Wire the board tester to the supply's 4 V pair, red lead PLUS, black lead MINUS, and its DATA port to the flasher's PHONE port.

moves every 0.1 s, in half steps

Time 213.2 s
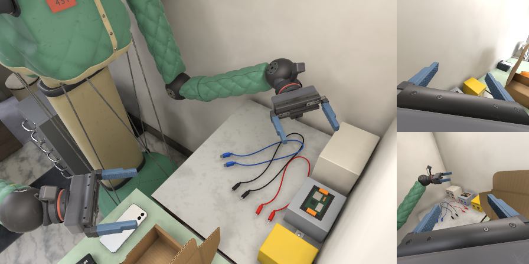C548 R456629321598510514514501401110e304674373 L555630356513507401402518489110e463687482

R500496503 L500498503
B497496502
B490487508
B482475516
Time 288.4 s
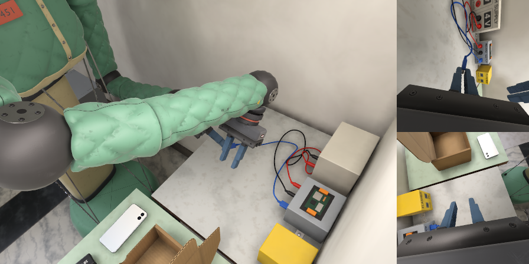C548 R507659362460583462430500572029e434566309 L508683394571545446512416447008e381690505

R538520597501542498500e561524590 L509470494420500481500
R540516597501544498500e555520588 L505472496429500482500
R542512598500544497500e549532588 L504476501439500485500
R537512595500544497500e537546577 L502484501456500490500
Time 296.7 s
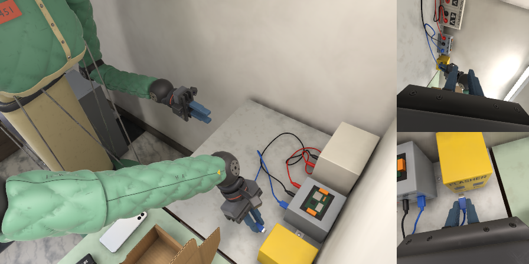C548 R525692328542584465436500423016e416573291 L495659405575500434500400500024e360684523

hold
hold
hold
hold
R501496498
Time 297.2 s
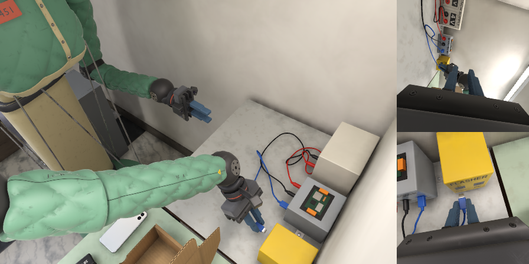C548 R525692328542584465436500423016e416573291 L495659406575500434500400500024e360684523

R504496495
R505496494
R504496495498498499500
R505496496
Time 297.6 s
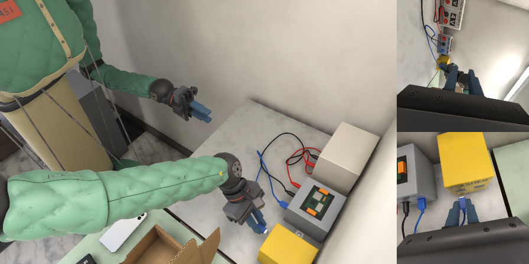C548 R526692327542584465436500423016e416573291 L495659406575500434500400500024e360684523

R506496495
R506496495
R506496495
R506496495
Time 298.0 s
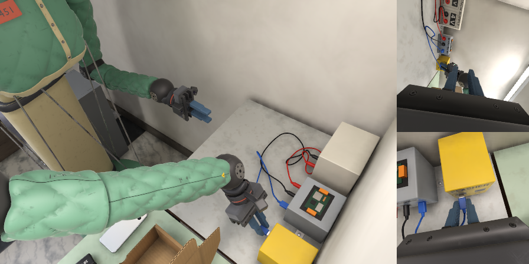C548 R528692326543583465436500423016e417573291 L495659406575500434500400500024e360684523

R506496495
R506496495
R507496490
R510496490
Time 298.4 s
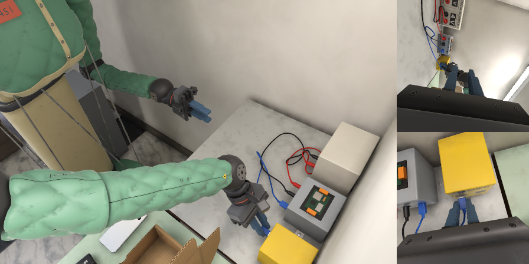C548 R529692325542584466437500423016e417573292 L495659406575500434500400500024e360684523

R512496487
R512496487
R515496483
R515496483
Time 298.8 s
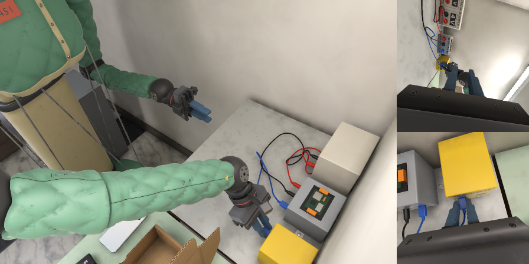C548 R530692324542584466437500423016e417573292 L495659406575500434500400500024e360684523

R512494484
R513494482
hold
R500498500498500499500
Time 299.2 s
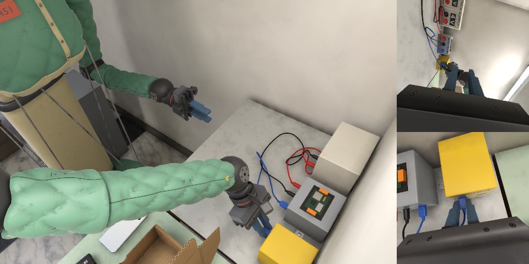C548 R530692324541585466437500423016e417573292 L495659406575500434500400500024e360684523

hold
hold
hold
hold
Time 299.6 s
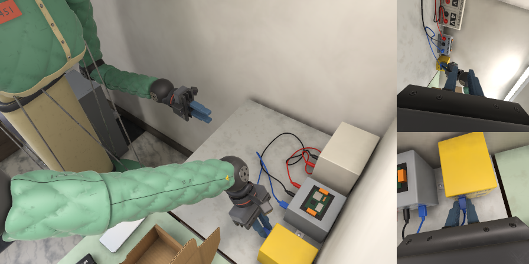C548 R530692324542584466437500423016e417573292 L495659406575500434500400500024e360684523

hold
R499496502497500498500
R496496505
hold
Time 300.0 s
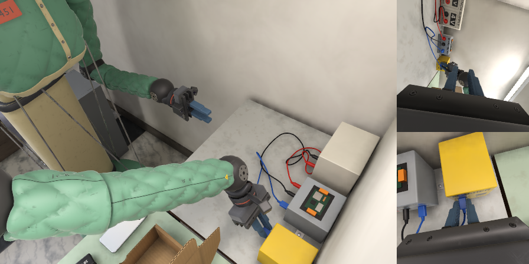C548 R530692324542583464436499423016e417573292 L495659406575500434500400500024e360684523

hold
hold
R496496505501500498513
hold
hold
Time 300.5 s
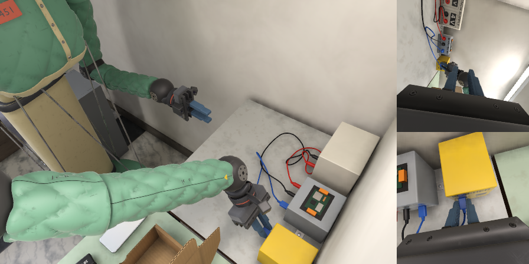C548 R530692325543583464436500423022e417573292 L495659406575500434500400500024e360684523

hold
hold
hold
R495494504
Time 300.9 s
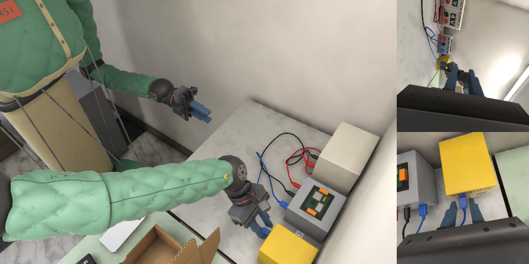C548 R530692325543583465436500423029e417573292 L495659406575500434500400500024e360684523

R488484509
R480470517
R467454528
R455442537
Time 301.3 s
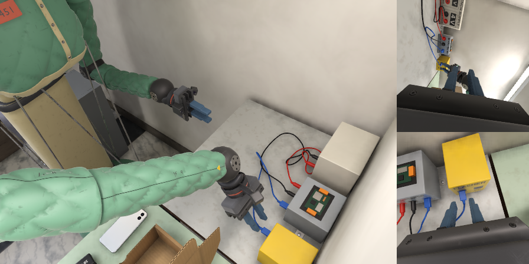C548 R525685329543583465436500423029e415570289 L495659406575500434500400500024e360684523

R445432544
R443434547e489456487
R448440544e493464492
R458450536 Le509504494
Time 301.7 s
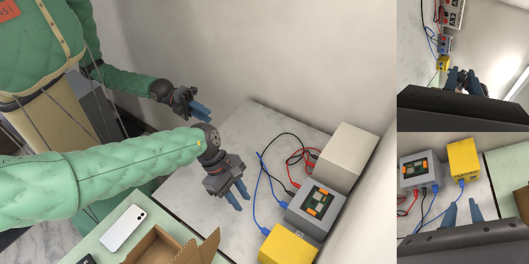C548 R515674337543583465437500423029e411561286 L495659406575500434500400500024e360683523

R471464526
R481482516
hold
hold
